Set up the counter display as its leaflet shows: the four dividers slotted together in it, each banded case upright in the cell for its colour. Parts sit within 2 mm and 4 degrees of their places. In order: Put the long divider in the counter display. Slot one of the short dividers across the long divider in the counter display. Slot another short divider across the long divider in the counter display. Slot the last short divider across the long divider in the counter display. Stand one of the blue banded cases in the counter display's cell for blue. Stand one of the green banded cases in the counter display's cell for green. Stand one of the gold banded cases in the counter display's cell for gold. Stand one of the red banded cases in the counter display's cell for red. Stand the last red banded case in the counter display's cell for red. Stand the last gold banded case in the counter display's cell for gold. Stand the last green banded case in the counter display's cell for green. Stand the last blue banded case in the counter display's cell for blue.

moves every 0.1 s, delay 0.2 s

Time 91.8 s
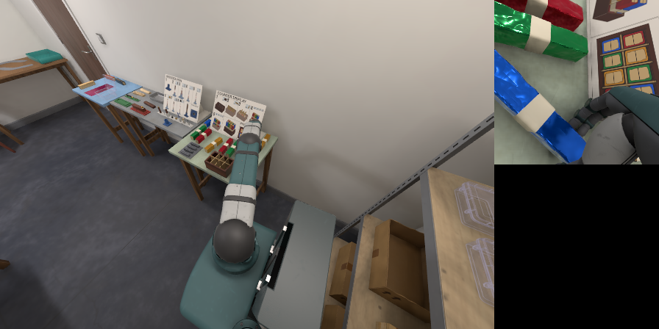C550 R512707455524592468474537589047t515515624i524578626m506578625e501612367 E436550

hold
Ri500494500m500495500
Rt500504500i500494500m500495500
Rt500504500i500494500m500495500
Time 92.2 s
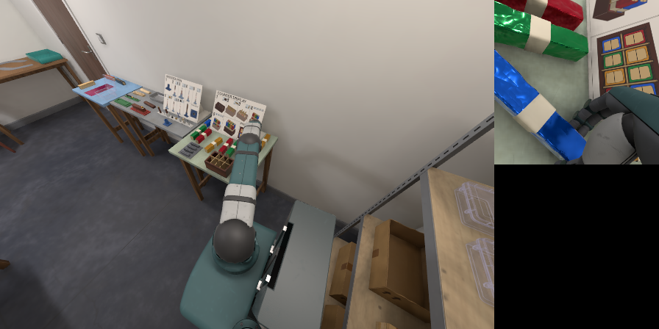C550 R512707455524592468474537589039t515519624i524573626m506574625e501612367 E436550

Rt500504500i500494500m500495500
R500498500t500499500i500499500m500495500
R500491499t500501500i500498500m500499500
R500481499t500508499i499495499m500498499
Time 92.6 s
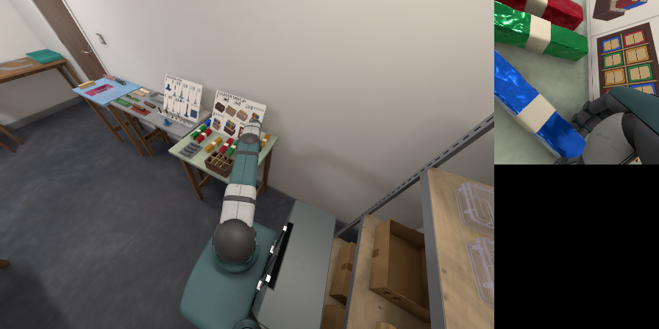C550 R512707455524592468474537589032t515521625i524568626m506568626e501611367 E436550

R501466499501499500500t501515497i499492498m500495498
R502457497502498499500t501518496i499491497m500493497
R505459488507494497500t501515496i499491497
R508466478512491494500t501516496i499489497m500492497
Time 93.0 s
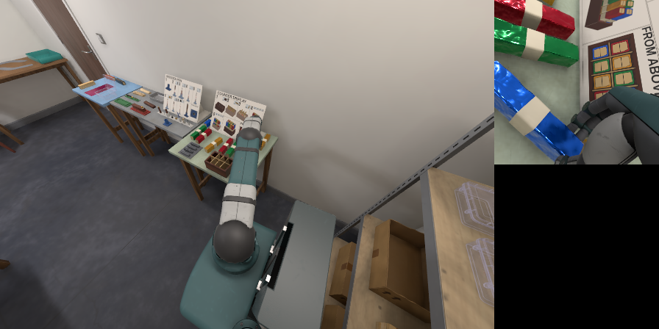C550 R512698455525592470473537589027t516525624i524567626m506567625e501604366 E436550

R511470470516488492500
R513473465519486489500
R514477462520485486500i499491498
R514478460520486484500
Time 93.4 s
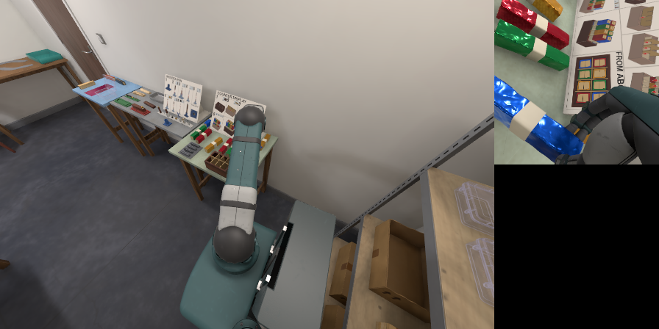C550 R516683447536593492463522590025t516525624i524565625m507566624e501578358 E436550

R515479460520488483500
R515479461520489481500
R516480462519490479500
R516480463518492478500
